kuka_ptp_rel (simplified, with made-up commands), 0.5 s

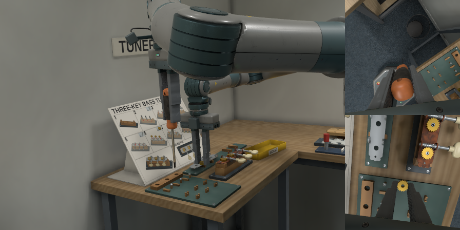R joints 78 14 -90 93 -102 89 -2, 575 15 73, -2 -1 -100, -99 14 1, 23. L joints 97 63 -79 118 101 -104 111, 502 351 299, -1 0 -100, 80 -59 0, 33. Torso joints 788. Base. Camera 66 1153 475, 47 -86 -19, -88 -46 -6

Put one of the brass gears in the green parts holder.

R: PTP_REL {A1 -2.44, A2 -1.50, A3 -1.49, A4 -3.34, A5 -2.28, A6 -2.37, A7 -1.24}
R: GRIP(0.0)
L: PTP_REL {A1 0.00, A2 0.03, A3 0.01, A4 0.06, A5 0.01, A6 0.01, A7 0.03}
L: GRIP(22.9)
